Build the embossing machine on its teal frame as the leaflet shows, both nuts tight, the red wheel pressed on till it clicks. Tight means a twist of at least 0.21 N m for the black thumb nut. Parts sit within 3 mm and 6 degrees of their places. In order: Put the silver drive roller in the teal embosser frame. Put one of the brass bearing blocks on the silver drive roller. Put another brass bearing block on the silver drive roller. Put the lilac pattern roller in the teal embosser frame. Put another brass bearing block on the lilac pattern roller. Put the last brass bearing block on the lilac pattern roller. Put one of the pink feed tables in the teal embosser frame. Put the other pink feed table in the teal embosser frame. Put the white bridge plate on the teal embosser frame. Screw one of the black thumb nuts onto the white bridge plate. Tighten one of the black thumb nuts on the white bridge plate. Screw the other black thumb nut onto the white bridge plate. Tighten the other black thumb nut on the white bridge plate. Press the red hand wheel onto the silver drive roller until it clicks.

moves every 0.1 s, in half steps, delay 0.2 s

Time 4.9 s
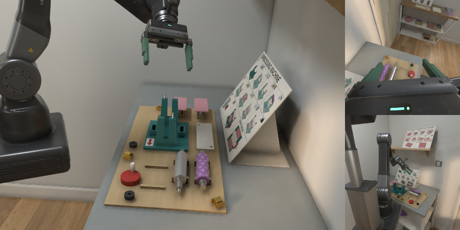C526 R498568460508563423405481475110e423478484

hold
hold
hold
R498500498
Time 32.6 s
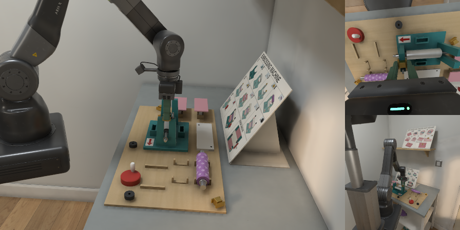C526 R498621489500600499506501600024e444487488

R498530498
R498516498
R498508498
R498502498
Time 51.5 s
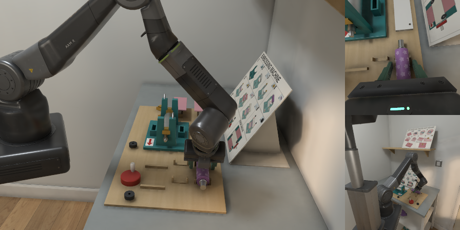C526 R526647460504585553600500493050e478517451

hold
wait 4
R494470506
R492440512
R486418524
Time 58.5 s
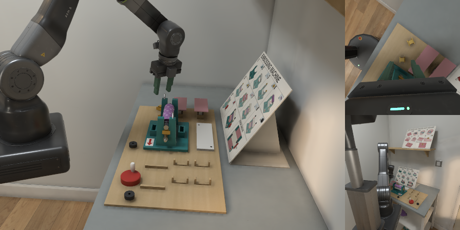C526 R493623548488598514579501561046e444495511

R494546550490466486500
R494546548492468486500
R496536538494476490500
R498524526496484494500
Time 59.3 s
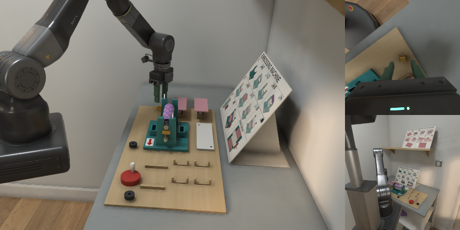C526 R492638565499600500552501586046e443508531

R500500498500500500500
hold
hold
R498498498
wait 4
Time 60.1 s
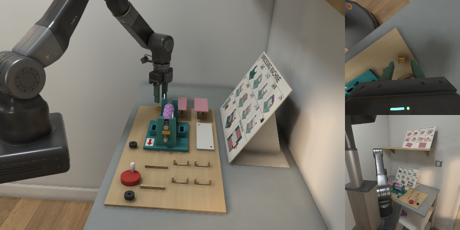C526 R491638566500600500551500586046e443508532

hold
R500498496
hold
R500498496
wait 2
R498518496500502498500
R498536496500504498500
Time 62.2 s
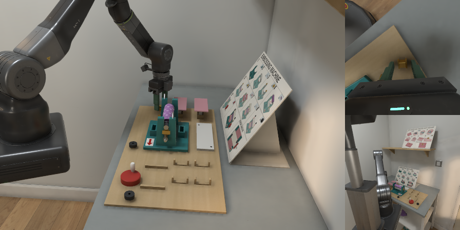C526 R492647565500600500553500585036e446513535

hold
R498498498500500500500
hold
hold
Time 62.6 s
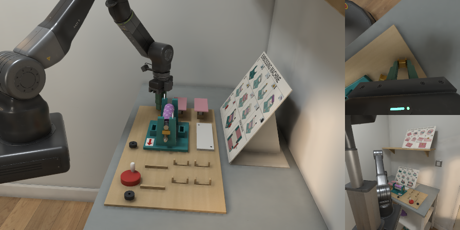C526 R492647565500600500553500585024e446513535

hold
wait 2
R502472484500496500500
R506442470500490500500
R510426450500486500500
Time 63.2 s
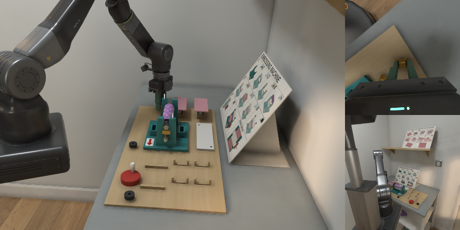C526 R492646565500600500553500585024e446513535

R514422436500482500500
R516422428500478500500
R518422428500478500500
R518422428500478500500
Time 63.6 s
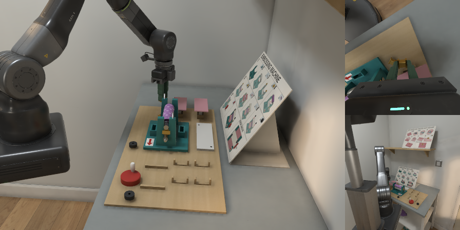C526 R494630553500600500542500591024e443502524

R516426426498476500500
R518436424498472500500
R518454428498470500500
R510488450500476500500
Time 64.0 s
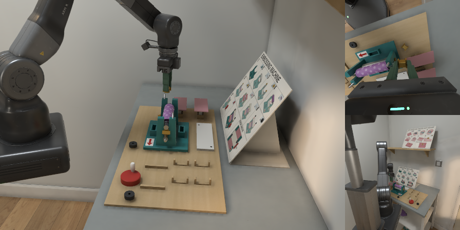C526 R498614538500600500524500597024e439492510

R504516476500484500500
R502520490498492500500
R500512494500496500500
R498504496
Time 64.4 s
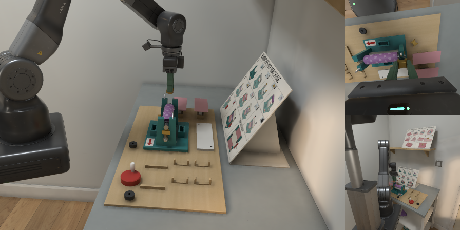C526 R501613528500600500509500600024e439489504

R498502498500498500500
hold
hold
R498498498
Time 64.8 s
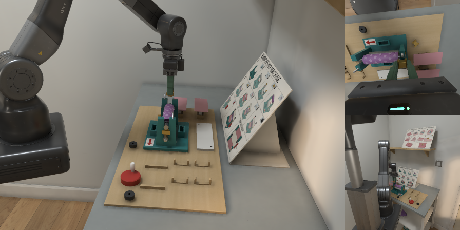C526 R501614528500600500507500600024e440490504

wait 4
R498512500500500496500
R498524500500500494500
R498526500
R498522498
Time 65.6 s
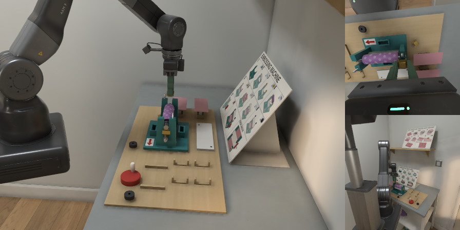C526 R501616528501600500507500600024e441490505

R498520498
R498518498
R500514500
R498508500
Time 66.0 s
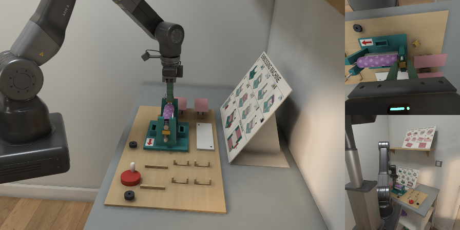C526 R501621528502600500507500600024e443492507

hold
R498500498
hold
hold
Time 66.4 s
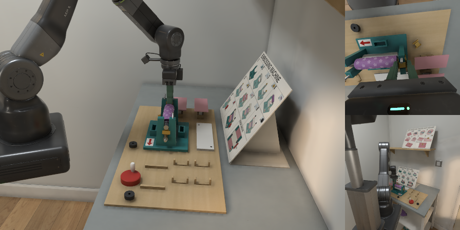C526 R501623528502600500507500600024e444493508

R498500498500500500522
hold
hold
hold
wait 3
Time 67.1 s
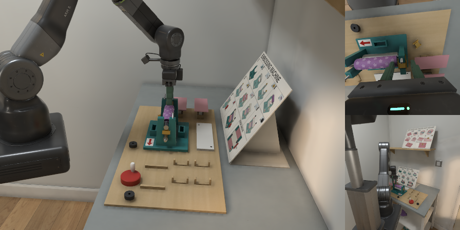C526 R501623528502600500507500600046e444493508

hold
R498474502500490500500
R496452508500480500500
R492454512500472500500
R492470512500466500500
R494480512500462500500
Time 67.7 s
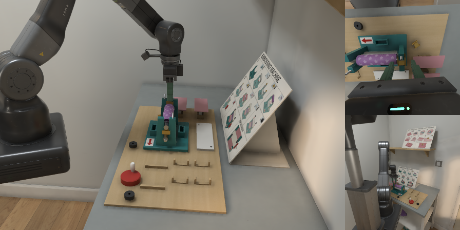C526 R500618529502600500499500600046e441491506

R494486512500462500500
R492492512500462500500
R492496512500464500500
R494498510500464500500
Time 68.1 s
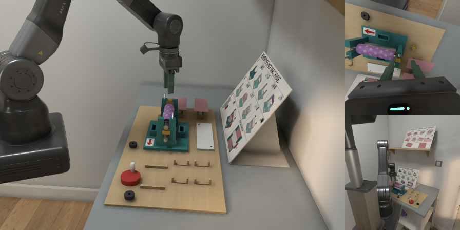C526 R499614532502600500472500596046e438489505

R494502508500464502500
R494506508500464502500
R494508508500462500500
R494510508500462500500
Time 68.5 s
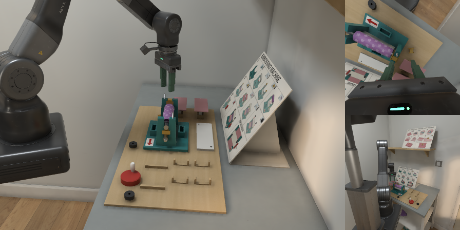C526 R498613535501600501446500584046e438489506

R494512508500464500500
R494512508500464500500
R494514508500464500500
R494516506500464500500
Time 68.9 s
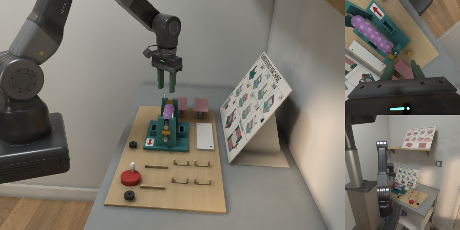C526 R497616537501600501425500566046e438491508

R494516506500464500500
R494518506500462500500
R494520506500462500500
R496520506500464500500
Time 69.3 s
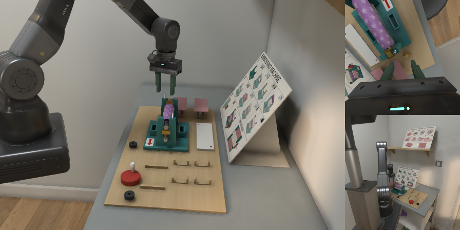C526 R496620539500600501409500542046e440492511

R496520506500464500500
R496522506500464500500
R496522506500464500500
R496522506500462498500
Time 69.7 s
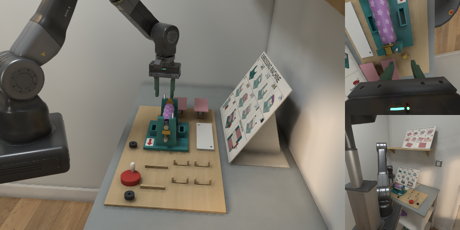C526 R495624541500600501401500515046e442495514

R496524504500462498500
R494526504498464500500
R496526506500464500500
R496526506500464500500
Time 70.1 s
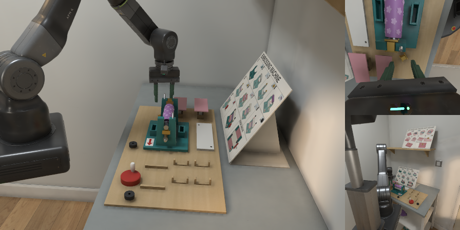C526 R495630542500600500401500486046e444498517

R496524504500466500500
R496518504500472500500
R496512502500480500500
R498506500500488500500
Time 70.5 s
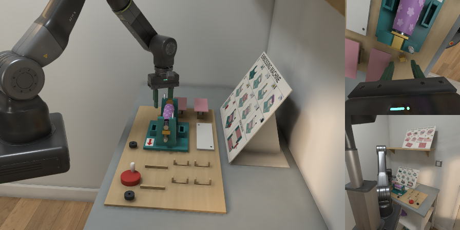C526 R494636544500600500409500460046e446501520

R498504498500494500500
hold
hold
hold
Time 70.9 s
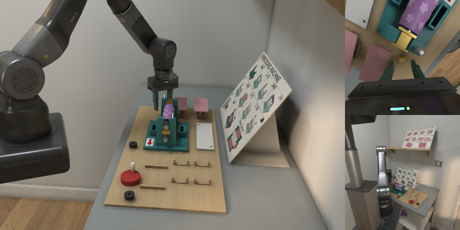C526 R494638544500600500414500450046e447503522

hold
R500498498500498500500
hold
hold
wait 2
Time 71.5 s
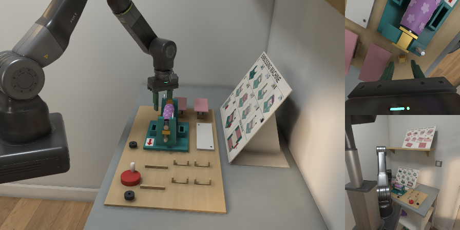C526 R494638544500600499414500449046e447503522

R498520500502500498500
R498538500
R498538500
R498526500
R498516498
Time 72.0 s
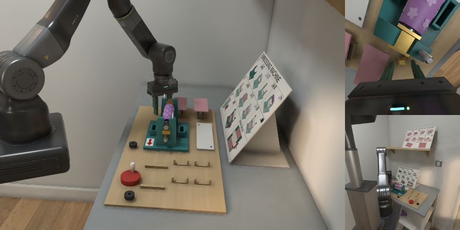C526 R494644544501600500414501449046e449505523

R498508498
hold
hold
hold
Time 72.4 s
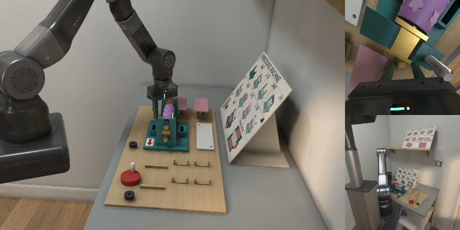C526 R494647544501600500414501449046e450508525

R500500498500500500460
R500500498500500500460
R500498498500500500460
hold
R498498498500500500460
hold
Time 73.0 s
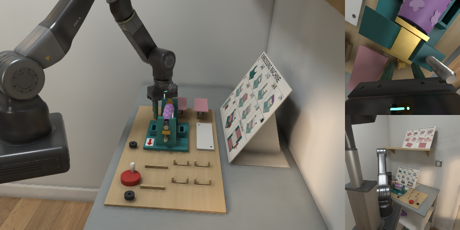C526 R494647544501600500414501449040e450508525

hold
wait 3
R490474488500494500500
R478450472500486500500
R462436454502476500500
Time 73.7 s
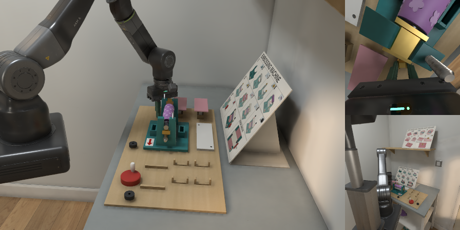C526 R494647544501600500414501449024e450508525

R452438440500468500500
R456440434500464500500
R464444432500464500500
R474450430498464500500
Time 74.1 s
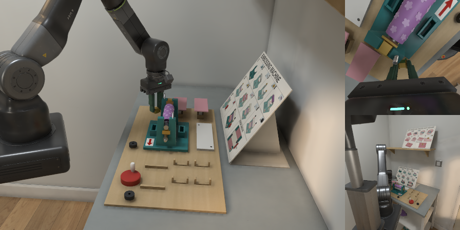C526 R486635535501600501424501435024e442497516

R486454430498464500500
R500460430498466500500
R510466426500466500500
R524470426500464500500
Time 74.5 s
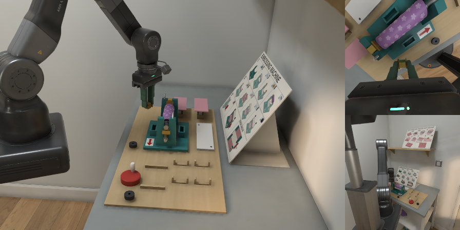C526 R481624520501600501445501417024e434487503

R536474424498464500500
R550480424498464500500
R558484426498466500500
R548490442498474498500
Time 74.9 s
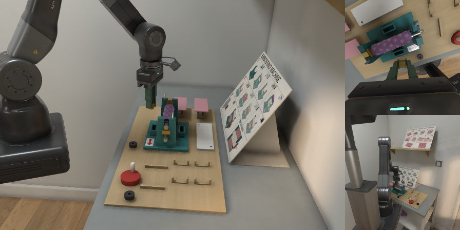C526 R486617504501600501469501405024e433483493

R532494462500482498500
R518496478500488500500
R510496486500494500500
R506498492
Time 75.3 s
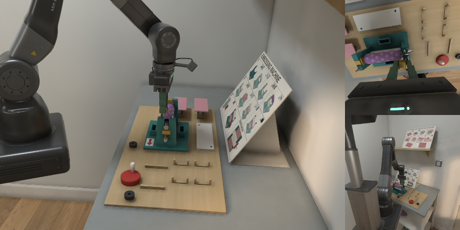C526 R496615491501600501489501401024e438484487

R502498496500498498500
hold
hold
hold
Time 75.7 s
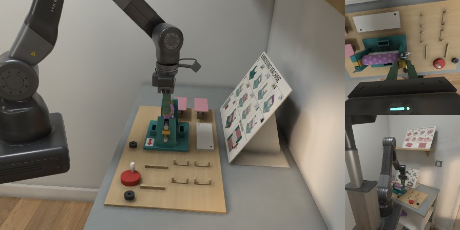C526 R498615489501600501492501400024e439484486

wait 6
R498498502
hold
hold
hold
R500510500500500502500
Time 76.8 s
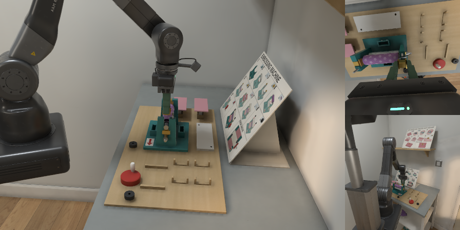C526 R498615490501600500493501400024e439484486

R500522500
R500526500500498502500
R498522500
R498520498
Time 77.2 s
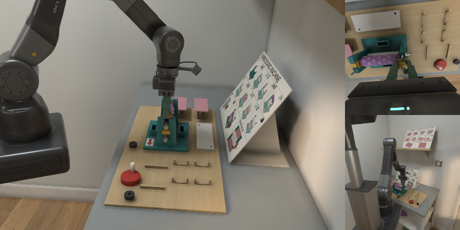C526 R498618490500600500493500400024e441485487

R498520500500500498500
R498512500
R498506500
hold
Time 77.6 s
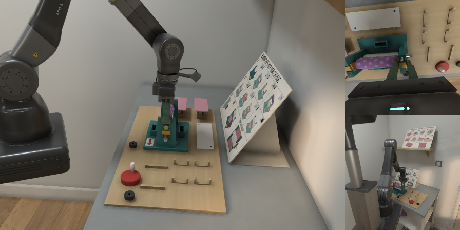C526 R498623490500600500493500400024e445488488

hold
R498502500500500500528
hold
hold
hold
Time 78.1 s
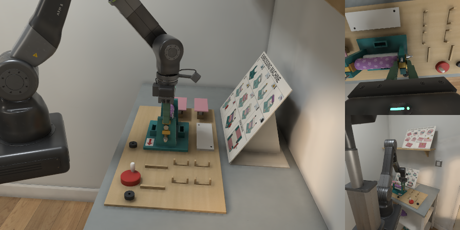C526 R498623489500600500493500400026e446488488

R498498500
hold
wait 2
R498472514500500494500
R500446534500500488500
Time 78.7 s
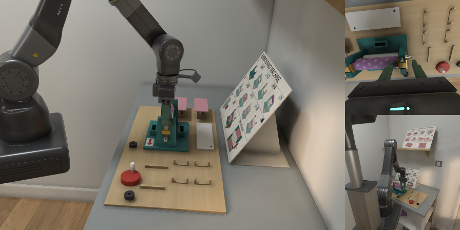C526 R498623490500600500493500400052e446488488

R500444562498500478500
R502458584498500470500
R504468596498500466500
R504476598498500466500
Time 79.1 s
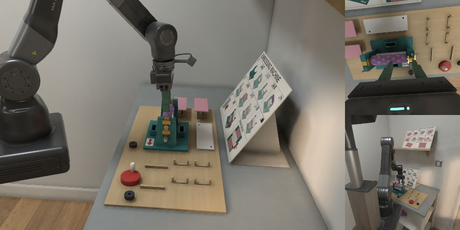C526 R499614500513599499493500400052e436484490

R504484600498500466500
R504488600498500466500
R502494600500500466500
R502500598500500464500
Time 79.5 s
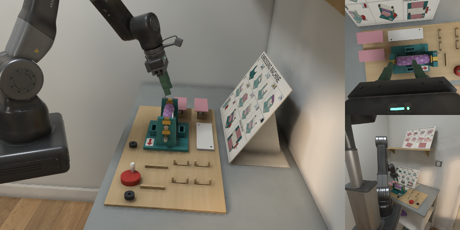C526 R500609521537593496493499400052e428482498

R502512590498498464500
R504522580498498464500
R504536566500500464500
R504546554500500464500
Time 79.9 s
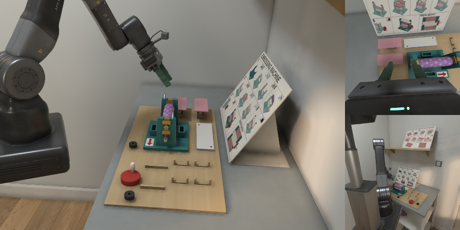C526 R500610542560580495493499400052e429487509

R506560540500498464500
R506570530500498464500
R506580516500500464500
R504582508498500466500
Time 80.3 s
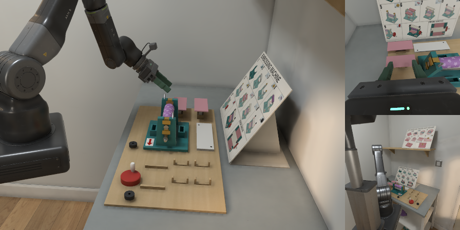C526 R501622554579561494493499400052e437499526

R502566502498498474500
R500546498500500484500
R500526494500500490500
R500514496500500494500
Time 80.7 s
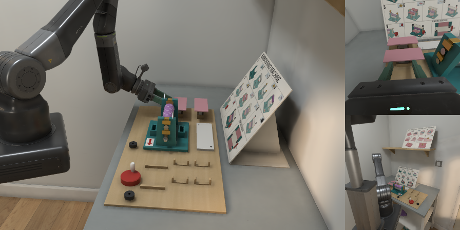C526 R502638556591542494494500400052e447522543

R500508498
R498504498500500498500
hold
hold
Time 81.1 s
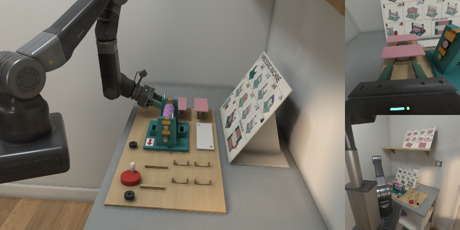C526 R502641556592538494493500400052e449529546

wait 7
R500498496
hold
hold
hold
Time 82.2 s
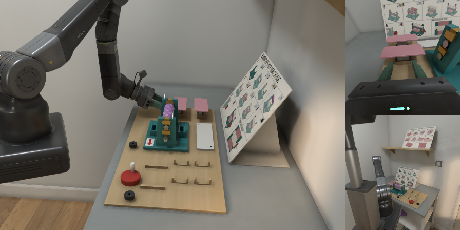C526 R502641555592538494493500400052e449529546

R518500494
R536504490
R538504490
R528502494
R516502498
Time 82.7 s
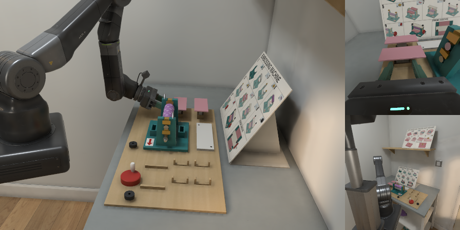C526 R506642554592538494493500400052e452530544

R508500498
R504498498
hold
hold
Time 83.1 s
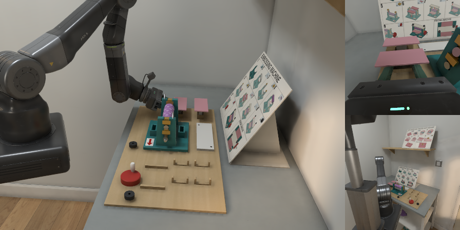C526 R511643554592538494493500400052e455531542

hold
R498500498500500500495
hold
hold
hold
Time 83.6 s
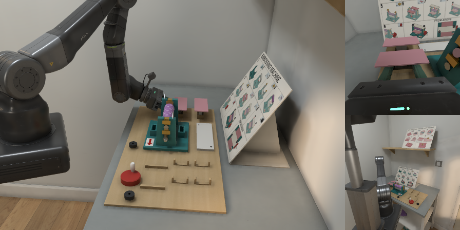C526 R511643554592538494493500400052e455531542

R500498496502500500495
hold
R498498498500500500495
hold
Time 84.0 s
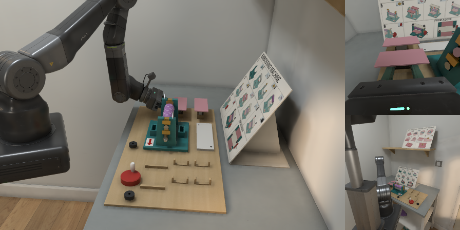C526 R511643554592538494493500400042e455531542

R498498498500500500495
hold
R500498498500500500495
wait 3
R498486498
